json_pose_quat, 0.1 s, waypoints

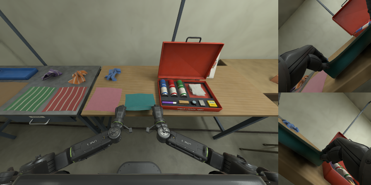R 479 -99 66, 72 6 -69, 69 5 72, 0, tips 14 36 106, 19 45 106, 3 41 106, -10 38 102, -24 40 92. L 476 101 65, 72 -5 -69, -69 6 -72, 0, tips 12 -33 105, 17 -43 105, 3 -41 107, -10 -38 102, -24 -40 92. Base. Head 0 49. Camera 130 0 635, 66 0 -75, 0 -100 0
{"right": {"position": [0.479, -0.099, 0.066], "rotation": [0.266, 0.624, 0.675, 0.291], "gripper": 0.000, "thumb": [0.014, 0.036, 0.106], "index": [0.019, 0.045, 0.106], "middle": [0.003, 0.041, 0.106], "ring": [-0.010, 0.038, 0.102], "little": [-0.024, 0.040, 0.092]}, "left": {"position": [0.476, 0.101, 0.065], "rotation": [0.268, -0.625, 0.676, -0.286], "gripper": 0.000, "thumb": [0.012, -0.033, 0.105], "index": [0.017, -0.043, 0.105], "middle": [0.003, -0.041, 0.107], "ring": [-0.010, -0.038, 0.102], "little": [-0.024, -0.040, 0.092]}, "base": [0.000, 0.000, 0.000], "head": [0.002, 0.851]}

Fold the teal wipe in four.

{"right": {"position": [0.505, -0.099, 0.086], "rotation": [0.202, 0.646, 0.703, 0.218], "thumb": [0.014, 0.050, 0.100], "index": [0.017, 0.036, 0.103], "middle": [0.004, 0.037, 0.104], "ring": [-0.010, 0.039, 0.102], "little": [-0.023, 0.040, 0.092]}, "left": {"position": [0.504, 0.100, 0.085], "rotation": [0.200, -0.648, 0.702, -0.217], "gripper": 0.001, "thumb": [0.014, -0.047, 0.100], "index": [0.017, -0.036, 0.103], "middle": [0.004, -0.036, 0.104], "ring": [-0.010, -0.039, 0.102], "little": [-0.023, -0.040, 0.092]}, "head": [0.004, 0.850]}
